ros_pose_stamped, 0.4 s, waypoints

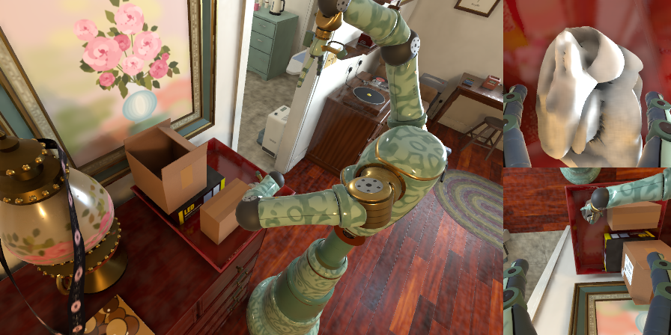R 299 55 559, 0 0 -100, 0 100 0, 83, tips 0 -50 96, 0 49 97. L 361 73 46, 41 -16 -90, -36 -93 0, 83, tips 0 50 97, 0 -49 97. Camera 60 639 842, 37 -59 -72, -77 -63 13
right_pose: {position: {x: 0.2987, y: 0.0547, z: 0.5587}, orientation: {x: 0.000, y: -1.000, z: 0.000, w: 0.001}}
right_gripper: {position: 0.0832}
right_thumb: {thumb_x: 0.0000, thumb_y: -0.0495, thumb_z: 0.0964}
right_index: {index_x: 0.0000, index_y: 0.0490, index_z: 0.0969}
left_pose: {position: {x: 0.3615, y: 0.0734, z: 0.0464}, orientation: {x: 0.957, y: -0.181, z: 0.223, w: 0.041}}
left_gripper: {position: 0.0832}
left_thumb: {thumb_x: 0.0000, thumb_y: 0.0497, thumb_z: 0.0966}
left_index: {index_x: 0.0000, index_y: -0.0492, index_z: 0.0967}

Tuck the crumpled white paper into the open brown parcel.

right_pose: {position: {x: 0.2985, y: 0.0547, z: 0.5588}, orientation: {x: 0.000, y: -1.000, z: 0.000, w: 0.000}}
left_pose: {position: {x: 0.3613, y: 0.0732, z: 0.0464}, orientation: {x: 0.957, y: -0.180, z: 0.223, w: 0.042}}
left_gripper: {position: 0.0505}
left_thumb: {thumb_x: 0.0000, thumb_y: 0.0347, thumb_z: 0.0962}
left_index: {index_x: 0.0000, index_y: -0.0336, index_z: 0.0964}
